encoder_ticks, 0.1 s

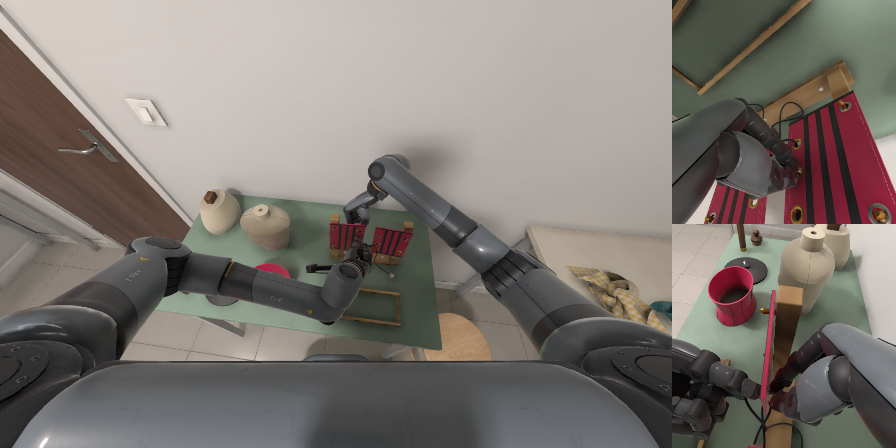R joints 36 29 -39 87 73 -85 -15, 501 -68 976, -49 -9 -87, 34 89 -29, 0, tips 16 38 124, 24 52 125, 6 44 66, -13 41 59. L joints 46 31 -99 107 -13 -63 -59, 462 -69 972, 97 -20 -12, 18 30 94, 0, tips 16 -38 124, 24 -52 125, 6 -44 71, -13 -40 63. Torso joints 832. Head 0 56. Camera 122 0 1575, 56 0 -83, 0 -100 0
2454,2379,1603,3034,2879,1075,1880,0,16,38,124,24,52,125,6,44,66,-13,41,59,2571,2397,916,3262,1899,1328,1381,0,16,-38,124,24,-52,125,6,-44,71,-13,-40,63,832,2047,2682

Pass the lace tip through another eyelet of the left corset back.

2454,2379,1604,3034,2879,1075,1879,0,17,45,122,23,44,122,6,45,65,-13,42,57,2570,2397,916,3262,1899,1328,1381,0,17,-38,123,24,-53,125,6,-44,73,-13,-40,65,832,2047,2682
